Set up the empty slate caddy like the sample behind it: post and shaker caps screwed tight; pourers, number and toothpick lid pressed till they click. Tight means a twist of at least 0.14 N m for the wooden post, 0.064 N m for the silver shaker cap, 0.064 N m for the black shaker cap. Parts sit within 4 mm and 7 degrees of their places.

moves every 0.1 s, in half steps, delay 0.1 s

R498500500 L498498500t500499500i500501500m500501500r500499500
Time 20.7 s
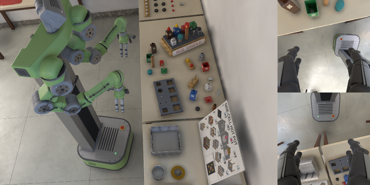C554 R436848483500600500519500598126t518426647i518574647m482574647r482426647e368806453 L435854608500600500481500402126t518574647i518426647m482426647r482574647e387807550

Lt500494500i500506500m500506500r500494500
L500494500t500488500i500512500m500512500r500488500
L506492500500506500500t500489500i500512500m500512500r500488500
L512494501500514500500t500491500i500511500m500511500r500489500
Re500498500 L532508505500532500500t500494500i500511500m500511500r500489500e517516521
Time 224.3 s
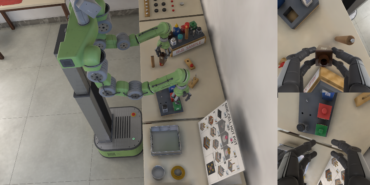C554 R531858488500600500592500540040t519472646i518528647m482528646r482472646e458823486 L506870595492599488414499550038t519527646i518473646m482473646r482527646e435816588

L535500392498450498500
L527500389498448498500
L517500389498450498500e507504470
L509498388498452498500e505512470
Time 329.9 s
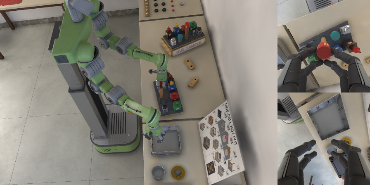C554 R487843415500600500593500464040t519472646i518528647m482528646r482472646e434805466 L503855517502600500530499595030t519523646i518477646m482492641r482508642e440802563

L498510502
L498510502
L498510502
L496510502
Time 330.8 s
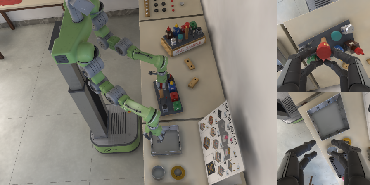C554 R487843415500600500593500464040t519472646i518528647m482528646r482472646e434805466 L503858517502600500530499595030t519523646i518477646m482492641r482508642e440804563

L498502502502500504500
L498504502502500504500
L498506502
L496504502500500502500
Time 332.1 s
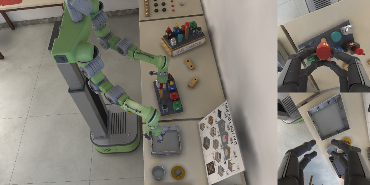C554 R487843415500600500593500464040t519472646i518528647m482528646r482472646e434805466 L503859517499600501530499595028t519521645i518478645m482496639r482505640e442803562

L496530502t499456473
hold
hold
L496514502t500475490i500535485m500521487r500478487
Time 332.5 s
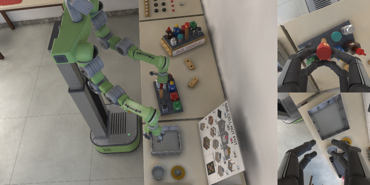C554 R486843415500600500593500464040t519472646i518528647m482528646r482472646e434805465 L503859516499600501530499595028t519522644i518478644m482496639r482505640e442803562

L498500502t501500500i500501501m500501500r500499500
L498500502t501501500i500500501m500499500r500501500
L496498502t500501500i500499500
L496484504t500501499i500499499m500499499r500501499
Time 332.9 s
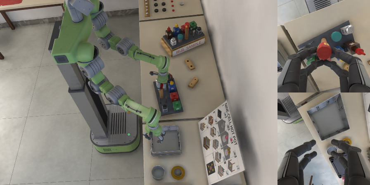C554 R487844415500600500593500464040t519472646i518528647m482528646r482472646e434805465 L503859516498600501530499595033t519525645i518477645m482494640r482507641e442803562

L496468504t500501499i500498499
L492458506498502500500t500509500i500491500m500484503r500515503
L484458509t499516502i500485501m500474506r500525505e492494504
L461462520500502500500t499513502i500488502m500474506r500525505e473506515
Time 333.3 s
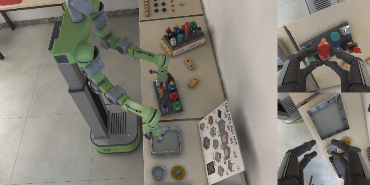C554 R487843415500600500593500464040t519472646i518528647m482528646r482472646e434805466 L502854517499600501531500595038t519528644i518474645m482491640r482510641e442800563

L439470529500504500500t499506501i500494501m500482503r500517503e453512528
L422494536500506500500t500499500m500491501r500509501
L416526540500506500500t500498500m500495500
L416550540500506500500r500503500
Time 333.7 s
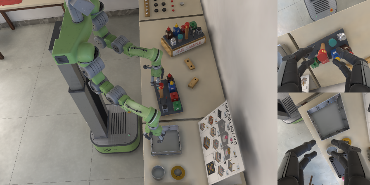C554 R487843415500600500593500464040t519472646i518528647m482528646r482472646e434805466 L492848522500600500533500594062t518540646i518462646m482465646r482535646e432803569

L416562540500506502500
L416568540502506502500
L418568540502506502500
L424560537500506502500
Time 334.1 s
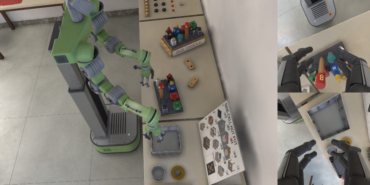C554 R487843415500600500593500464040t519472646i518528647m482528646r482472646e434805465 L474860530500600500537500593060t518538646i518462646m482462646r482538646e416814580

L437548529
L453538524500504500500
L465528516
L482514509
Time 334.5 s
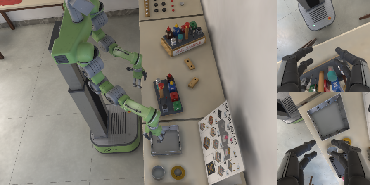C554 R487843415500600500593500464040t519472646i518528647m482528646r482472646e434805465 L460872537501600500541500591060t518538646i518462646m482462646r482538646e404821590

L494504504
hold
hold
hold
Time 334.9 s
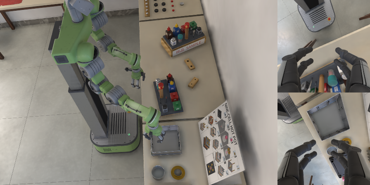C554 R487843415500600500593500464040t519472646i518528647m482528646r482472646e434805465 L459873538500600500541500591060t518538646i518462646m482462646r482538646e403821591

hold
hold
hold
hold
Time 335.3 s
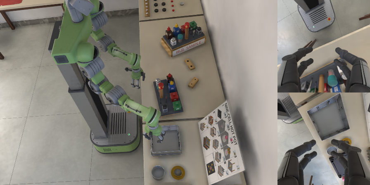C554 R487843415500600500593500464040t519472646i518528647m482528646r482472646e434805465 L459873538500600500541500591060t518538646i518462646m482462646r482538646e403821591

hold
hold
hold
hold
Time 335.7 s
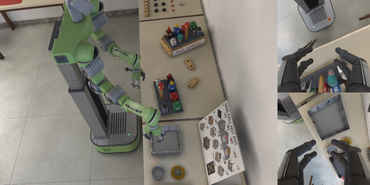C554 R487843415500600500593500464040t519472646i518528647m482528646r482472646e434805465 L459873538500600500541500591060t518538646i518462646m482462646r482538646e403821591

done
